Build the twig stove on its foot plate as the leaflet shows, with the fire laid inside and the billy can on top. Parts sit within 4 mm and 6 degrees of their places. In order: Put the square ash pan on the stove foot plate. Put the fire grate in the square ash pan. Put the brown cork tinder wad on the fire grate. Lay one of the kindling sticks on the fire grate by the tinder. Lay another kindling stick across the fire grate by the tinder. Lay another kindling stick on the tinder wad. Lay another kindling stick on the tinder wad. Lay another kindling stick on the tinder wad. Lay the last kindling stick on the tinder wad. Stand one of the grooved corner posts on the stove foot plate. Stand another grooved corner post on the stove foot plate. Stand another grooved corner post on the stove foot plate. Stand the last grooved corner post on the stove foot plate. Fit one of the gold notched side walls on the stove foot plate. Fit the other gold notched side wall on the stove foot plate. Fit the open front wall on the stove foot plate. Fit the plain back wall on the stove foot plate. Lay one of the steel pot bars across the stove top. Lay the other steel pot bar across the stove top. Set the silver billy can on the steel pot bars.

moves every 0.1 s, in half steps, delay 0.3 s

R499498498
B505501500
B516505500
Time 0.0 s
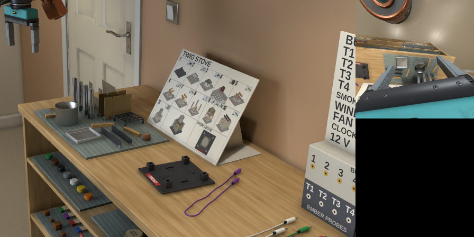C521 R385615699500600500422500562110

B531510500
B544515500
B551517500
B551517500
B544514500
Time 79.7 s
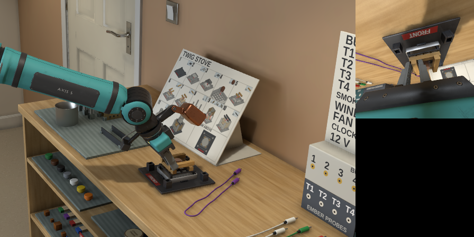C521 R507679629545586522456500590020

R474452542499498502500
R460454567497498505500
R446460590496498509500
R438466606494498510500
R436472613494498510500
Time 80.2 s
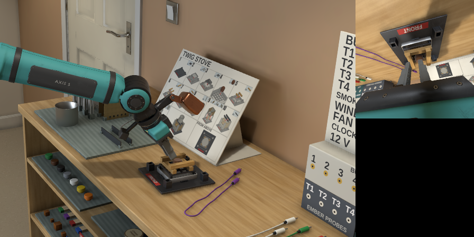C521 R504670635544587522455500589020

R432476616494498510540
R431482619494498510540
R431482619494496510540
R432486620495496512540
R431488619497496511530
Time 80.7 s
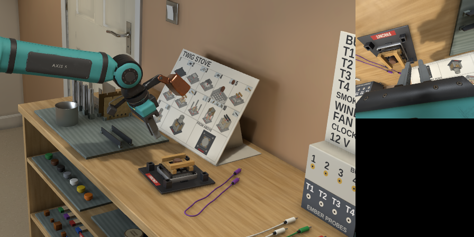C521 R490665658538591518454501589041

R431490619497498511500
R431492619497498511500
R432494620495498512500
R432494620495496512500
R432496620495496512500
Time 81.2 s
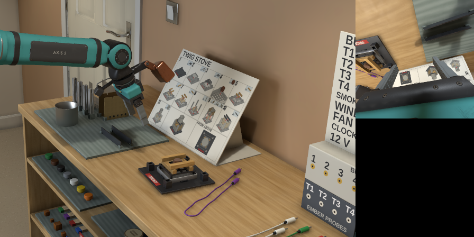C521 R477663681532594515453502588090

R431496619495496512500
R431500619497498511500
R432500620497498511500
R432502620497498511500
R432502620495496512500
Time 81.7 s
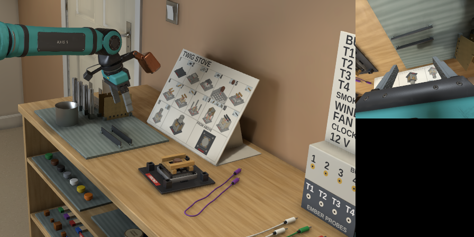C521 R462662709523597511451502587090

R432506620495496512500
R432506620495496512500
R433508618495498512500
R433508618497498511500
R433512618497498511500
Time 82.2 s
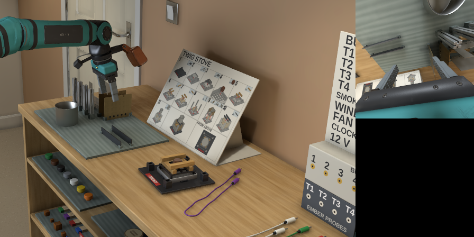C521 R447663734516598508449502586090

R433516618497496511500
R434520616495498512500
R437524611495498512500
R444530598496498509500
R452536582498498509500
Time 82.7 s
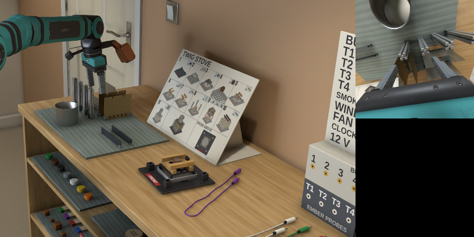C521 R433666759509600504447501585090

R469540552
R481544530
R492540510501500502500
R497534503
R499520498
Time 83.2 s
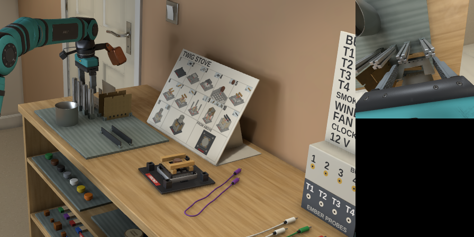C521 R424674775503600502446500584090

hold
hold
hold
hold
hold
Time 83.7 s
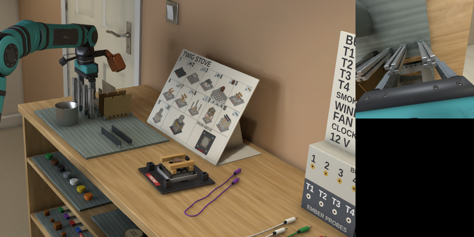C521 R424679776503600502446500584090

R501496498
R503496495
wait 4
R501508498
R501520498
R501534498
R501538498
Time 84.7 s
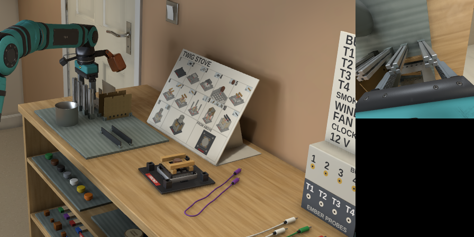C521 R424679775503600502446500584090

R501536498
R501530498
R499522498
R499514498
R499508496
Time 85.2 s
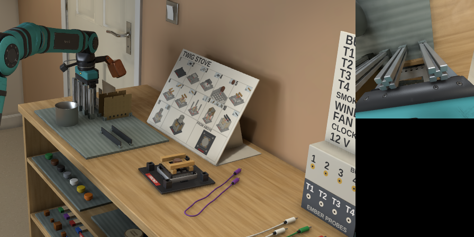C521 R424686775503600502446500584090

hold
hold
hold
R499496498500498500478
hold
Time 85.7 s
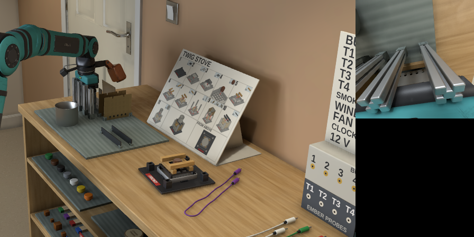C521 R424689775503600502446500584090

hold
R501498498
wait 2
R499488498
R499478498
R499464498
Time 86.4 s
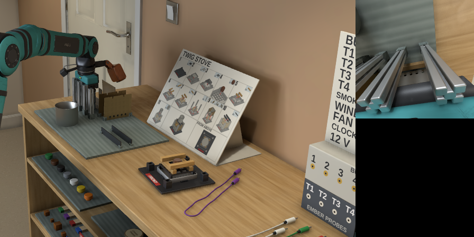C521 R424689775503600502446500584079

R501450498
R501430498
R501414496
R502410491
R508416483
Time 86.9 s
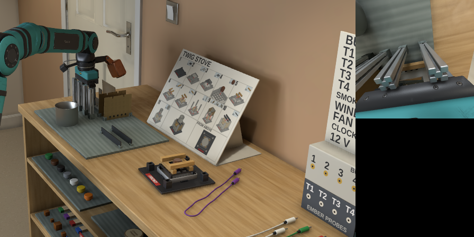C521 R424682776503600502446500584079

R520426461500502500500
R534436437
R548446410
R558454393
R563466383500502500500
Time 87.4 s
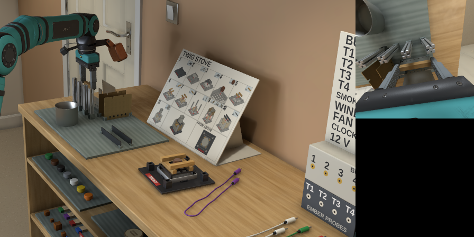C521 R427666770503600502446500584079

R565472381
R564480379
R564484379499502498500
R566488378
R566490378499502498500
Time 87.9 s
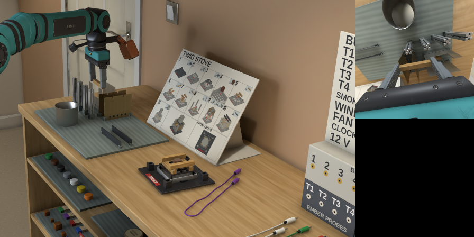C521 R440658747502600502447499585079

R566492378500502500500
R566494378
R566496378499502498500
R564498379499502498500
R564500379
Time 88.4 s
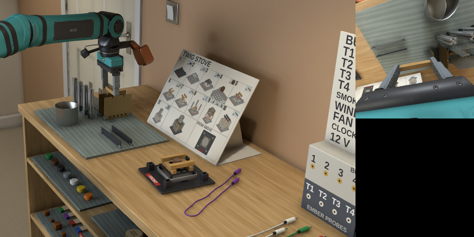C521 R454657722502600503448499586079

R564502379498502499500
R566504378498502499500
R567504380
R565506381500502500500
R565508381
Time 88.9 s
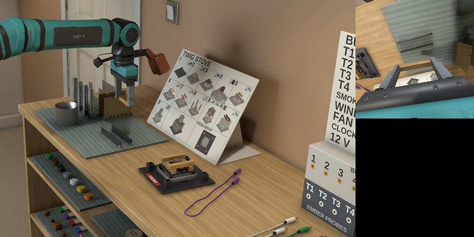C521 R468657697503600502450499586079

R564510379499504498500
R564512379
R564512379
R565514381
R565516381499502498500
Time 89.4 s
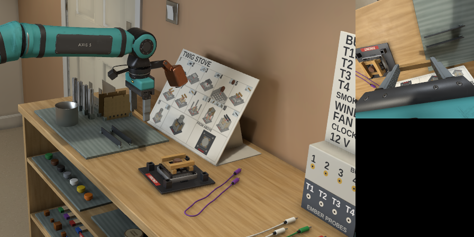C521 R482660671503600503451499587079

R565520382
R561524390
R553526400498502501500
R542528420
R531526440
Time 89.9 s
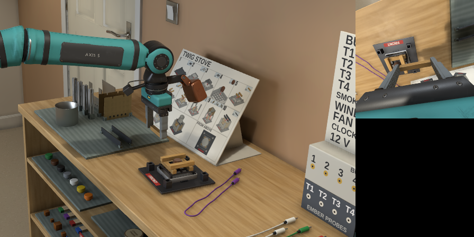C521 R496664647503600503452499588079

R517526464
R509522481
R502514493
R499506498499500498500
hold
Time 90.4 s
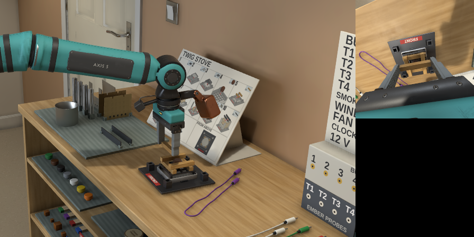C521 R503670635503600503453499588079

hold
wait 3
R496498501
R494498502
hold
R496498501
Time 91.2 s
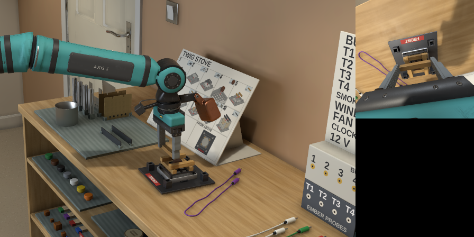C521 R503671635503600502453500588079

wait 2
R498506501502500499500
R498514499
R498520499501500498500
R498522499
R498518501
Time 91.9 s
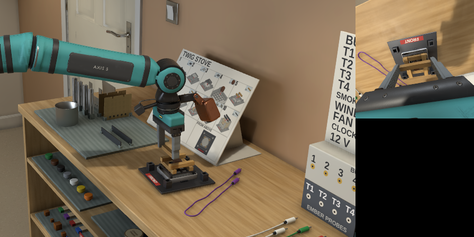C521 R503672635504600503453499588079

R498514501
hold
hold
hold
hold
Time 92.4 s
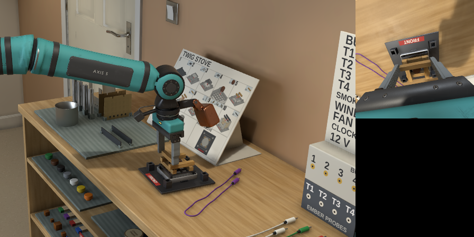C521 R503676635504600503453499588079

R496498499500500500510
R496498499500500500509
hold
R498496501
R498490501
